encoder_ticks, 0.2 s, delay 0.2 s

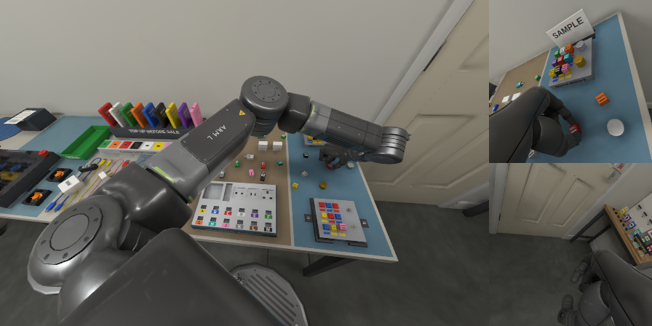R joints 102 107 -89 129 71 -65 37, 360 -457 122, 0 0 -100, 98 -20 0, 10, tips 18 29 107, 18 65 108, 7 43 74, -10 40 66, -21 39 59. L joints 99 3 -110 70 70 -94 128, 575 46 15, 0 0 -100, -52 -86 0, 3, tips 15 -34 125, 16 -60 125, 6 -44 67, -10 -41 60, -21 -40 54. Torso joints 219. Base. Head 37 46. Camera 112 46 499, 47 42 -77, 60 -80 -7
3205,3262,1039,3512,2855,1304,2473,10,18,29,107,18,65,108,7,43,74,-10,40,66,-21,39,59,3175,2082,794,2849,2843,975,3506,3,15,-34,125,16,-60,125,6,-44,67,-10,-41,60,-21,-40,54,219,0,0,2048,2472,2569

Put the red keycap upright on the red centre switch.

3205,3262,1039,3512,2855,1304,2473,11,18,29,107,17,64,108,7,44,74,-10,41,66,-21,39,59,3183,2085,799,2859,2846,967,3506,0,15,-40,123,17,-54,124,6,-44,66,-10,-41,59,-21,-40,54,219,0,0,2048,2472,2569
